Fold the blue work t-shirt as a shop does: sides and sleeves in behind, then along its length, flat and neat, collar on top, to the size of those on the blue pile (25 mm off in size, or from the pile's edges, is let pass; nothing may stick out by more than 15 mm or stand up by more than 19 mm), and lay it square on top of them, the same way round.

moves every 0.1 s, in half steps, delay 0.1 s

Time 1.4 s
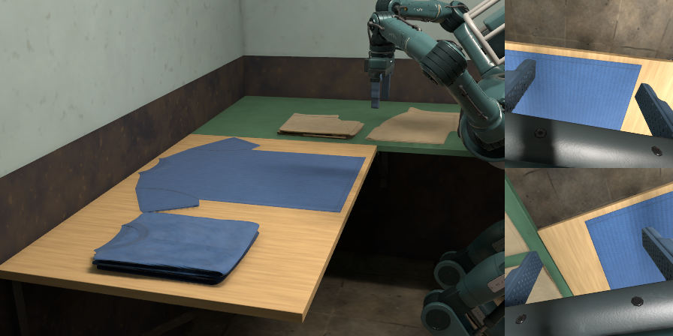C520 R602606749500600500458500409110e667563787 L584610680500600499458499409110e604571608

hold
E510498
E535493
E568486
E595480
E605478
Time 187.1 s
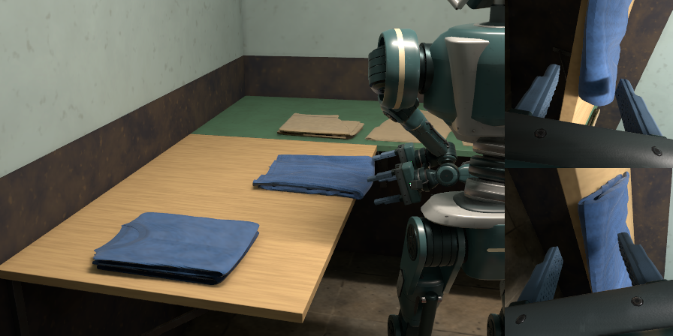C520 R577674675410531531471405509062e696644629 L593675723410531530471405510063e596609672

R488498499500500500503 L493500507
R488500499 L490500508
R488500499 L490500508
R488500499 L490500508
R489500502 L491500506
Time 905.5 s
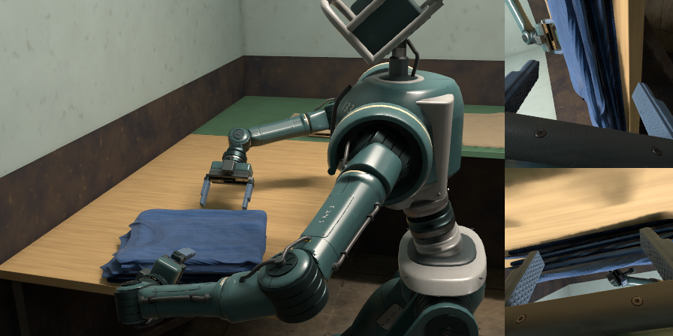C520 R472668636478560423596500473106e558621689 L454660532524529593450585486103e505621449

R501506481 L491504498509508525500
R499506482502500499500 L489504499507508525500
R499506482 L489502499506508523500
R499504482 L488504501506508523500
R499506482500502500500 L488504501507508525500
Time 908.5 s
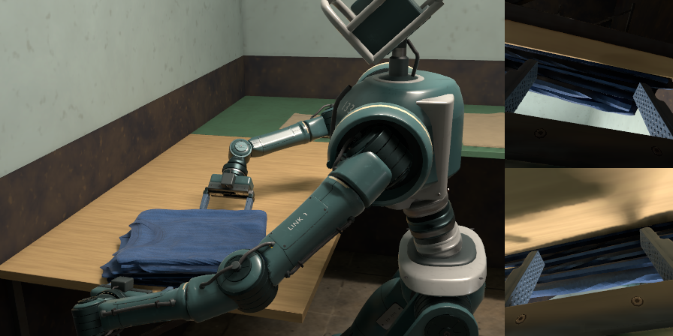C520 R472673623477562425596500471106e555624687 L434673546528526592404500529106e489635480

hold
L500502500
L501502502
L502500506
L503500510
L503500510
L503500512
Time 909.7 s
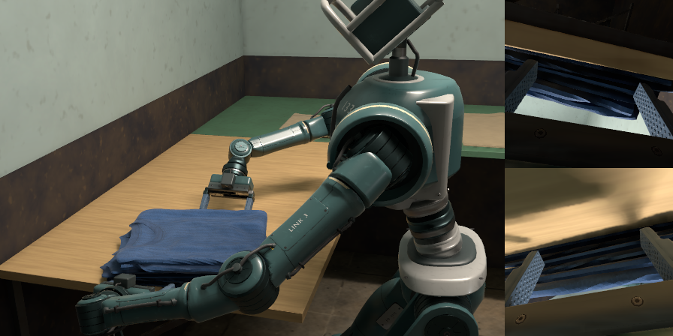C520 R472673623477562425596500471106e555624687 L435673549527526593404500528106e489635480

L508502514
L509502516
L509502516
L509502518
L509502518
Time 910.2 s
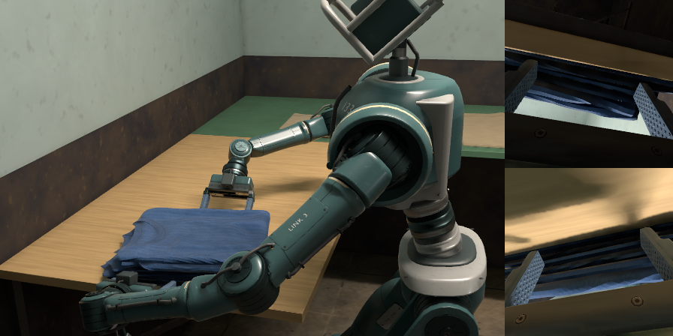C520 R472673623478562425596500472107e555624687 L435673552526526593404499527106e489636480

L510502516
L510502516
L510502516499506498500
L510502514
hold
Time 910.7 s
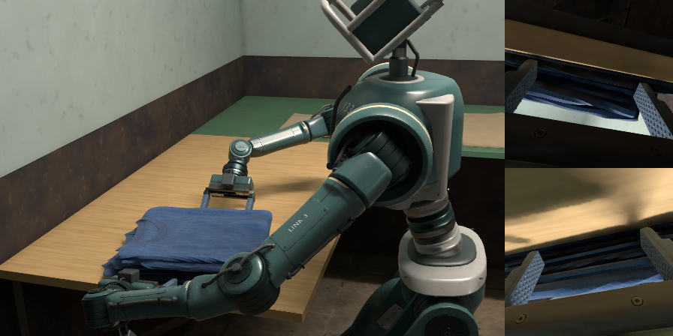C520 R472673623478562425596500472107e555624687 L436673554526526593404500527107e490636480

R495498497 L510502508
hold
hold
hold
hold
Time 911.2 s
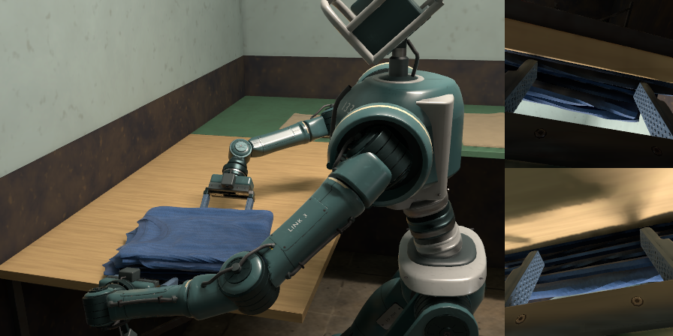C520 R472673623477562425596500471106e555624687 L436673555527526593404500528106e489636481

hold
hold
hold
hold
L503502503
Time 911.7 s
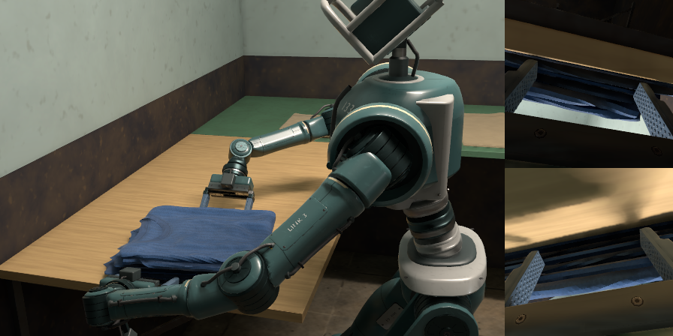C520 R472673623477562425596500471106e555624687 L437673555528526593404500529106e489636481

L501502504
L498502507
L496502509
L494502510
L492500508
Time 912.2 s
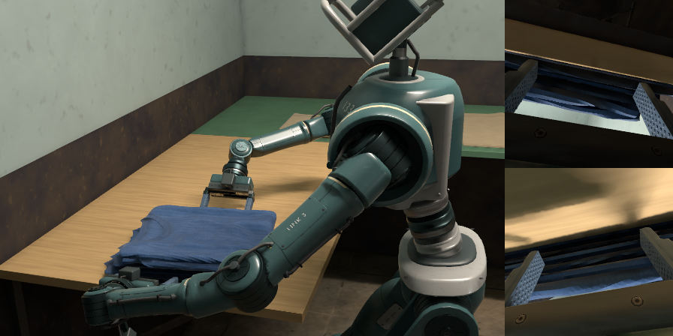C520 R472673623477562425596500471106e555624687 L436673556528526592404500529106e489636482

L492500508
L490500509
L490500511
L490500511
L492500510
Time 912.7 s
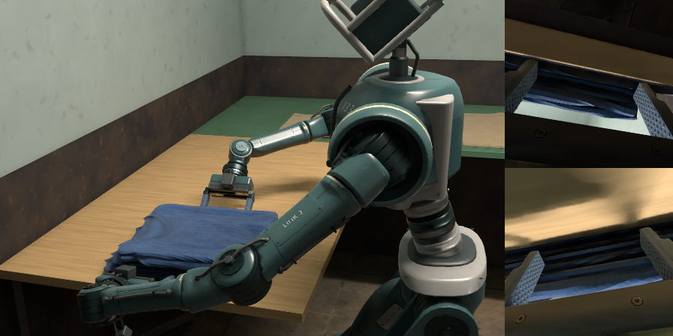C520 R472673623477562425596500471106e555624687 L434674558529526592405500530106e486635487

L492500510
L490500511
L490500511
L490500511
L492500508
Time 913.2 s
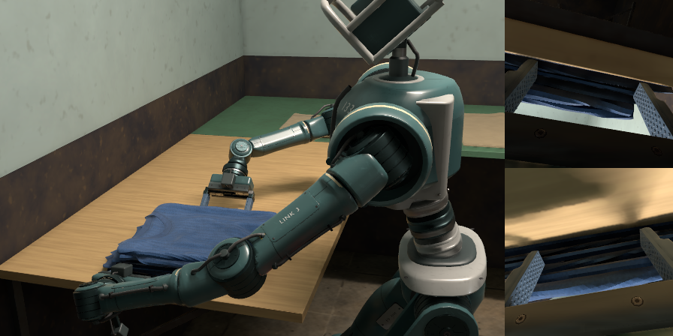C520 R472673623477562425596500470106e556624687 L432674561529526592405500530106e484634492

hold
L497500505
hold
hold
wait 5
R502496508 L498500501
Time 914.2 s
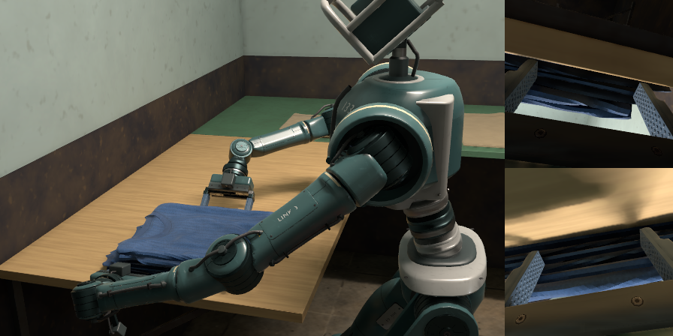C520 R472673623477562425596500470106e556624687 L431674561529526592405500530106e483634493

R505492517 L497500497
R507488527502500499500 L497500488
R510482530504500499500e512478513 L495500483
R508470521506504498500e508470514 L496500478498498501500
R505458509509508495500 L496498476
